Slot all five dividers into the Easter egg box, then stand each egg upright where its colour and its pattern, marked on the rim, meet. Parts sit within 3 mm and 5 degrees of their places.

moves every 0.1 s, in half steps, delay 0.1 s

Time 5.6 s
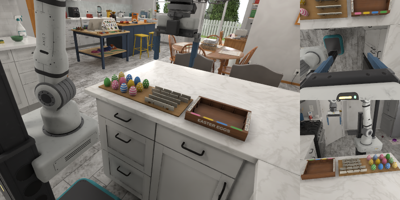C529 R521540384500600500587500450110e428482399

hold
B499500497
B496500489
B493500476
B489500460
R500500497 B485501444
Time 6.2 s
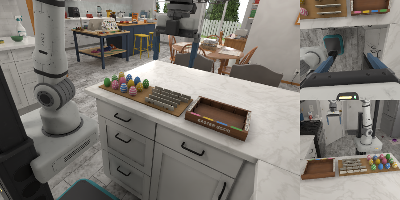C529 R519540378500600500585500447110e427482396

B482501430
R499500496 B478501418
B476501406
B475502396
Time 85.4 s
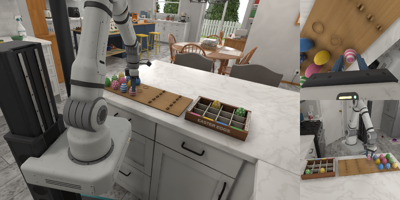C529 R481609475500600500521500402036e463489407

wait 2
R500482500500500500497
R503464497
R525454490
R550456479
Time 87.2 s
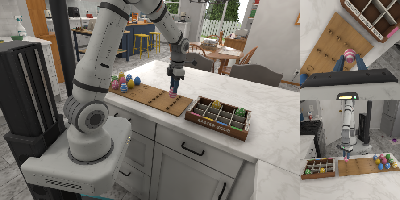C529 R543598451500600501521501402036e485491397

R606500459
R602500460
R590500464
R574500470
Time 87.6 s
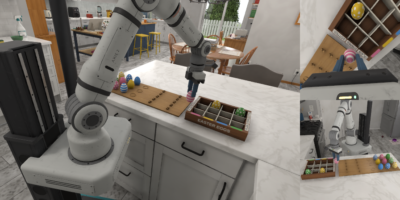C529 R564598442500600501521501402036e496496397

R552498478499500498500
R533498486
R513500494
R504500499
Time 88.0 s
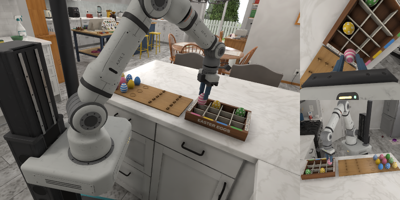C529 R574598438500600500521500402036e501498396

hold
hold
hold
R498518501
R498536501
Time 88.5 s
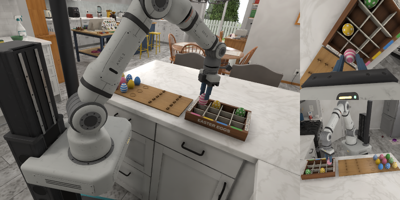C529 R574599438501600500521500402036e501498397

R497546500
R499542498
R499532498
R500522500
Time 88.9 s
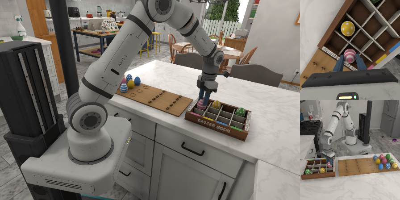C529 R574607438500600500521500402036e504501398

R500512500
R500506500500500500514
R500502500
hold
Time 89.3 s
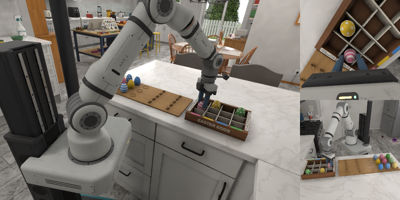C529 R574609438500600500521500402048e504501399

hold
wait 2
R500478500
R497460503
R480454517
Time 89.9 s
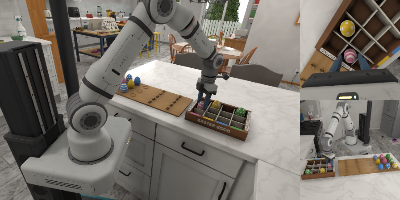C529 R574606438500600500521500402050e503500398

R458466535
R435482557
R420492569
R412498576
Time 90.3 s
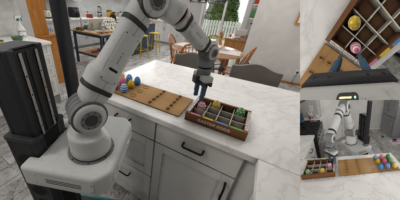C529 R564601446500600500521500402050e495497400

R411500577
R409500578
R409500578
R410498580
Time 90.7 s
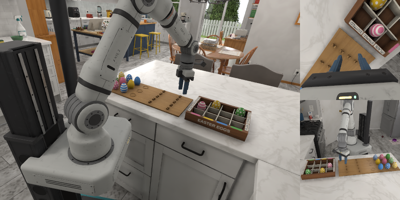C529 R545601462501600500521500402050e487495406

R410498580
R409500578
R409500578
R410500580
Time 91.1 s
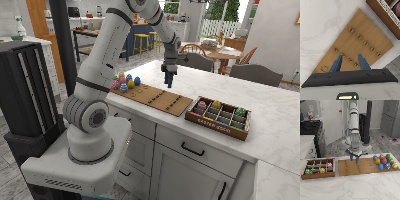C529 R527601478501600500521499402050e480495412

R410500580
R409500578
R409498578
R411500577
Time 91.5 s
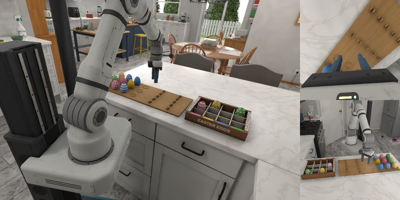C529 R508600495501600500521500402050e474498421

R413500577
R424500568
R437498555
R455500537
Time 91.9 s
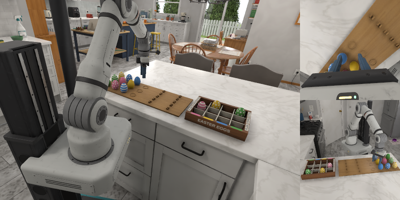C529 R490600510500600500521500402050e468502429

R471500524
R487500513
hold
hold
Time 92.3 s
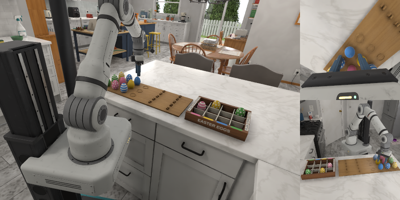C529 R486600514500600500521500402050e466504431

hold
hold
R497514500
R497530500
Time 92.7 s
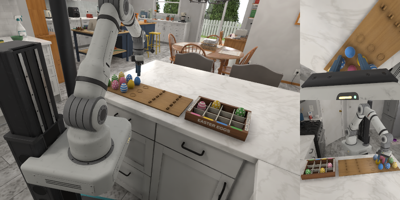C529 R486601514500600500521500402050e466504431

R497540500
R500536500
R500528500
R500518500
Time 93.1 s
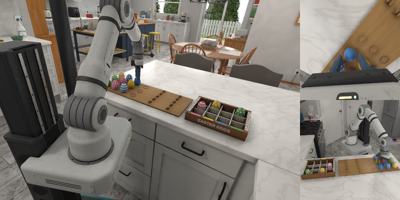C529 R486608514500600500521500402050e467506433

hold
hold
R500498500500500500484
R500500500
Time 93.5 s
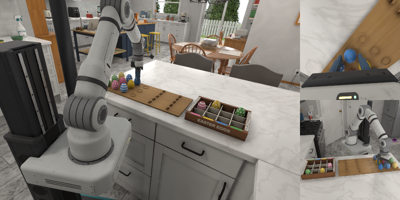C529 R486609514500600500521500402050e467506434

hold
hold
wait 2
R500482500
R505464496
